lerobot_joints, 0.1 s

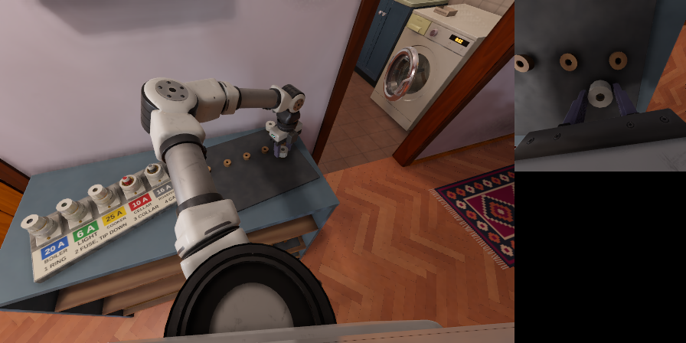R joints -28 103 111 92 77 69 -92, 769 -135 840, -1 1 -100, 54 -84 -1, 46. Torso joints 640. Base. Camera 244 -5 1422, 60 -4 -80, -6 -100 0
{"j1.pos": -27.9, "j2.pos": 102.7, "j3.pos": 111.3, "j4.pos": 92.0, "j5.pos": 77.0, "j6.pos": 69.4, "j7.pos": -92.0, "grip.pos": 42, "t1.pos": 639.5, "forward.pos": 0.0, "left.pos": 0.0, "turn_left.pos": 0.0}

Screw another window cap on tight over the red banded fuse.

{"j1.pos": -27.9, "j2.pos": 102.7, "j3.pos": 111.4, "j4.pos": 91.9, "j5.pos": 77.0, "j6.pos": 69.4, "j7.pos": -92.0, "grip.pos": 27, "t1.pos": 639.5, "forward.pos": 0.0, "left.pos": 0.0, "turn_left.pos": 0.0}
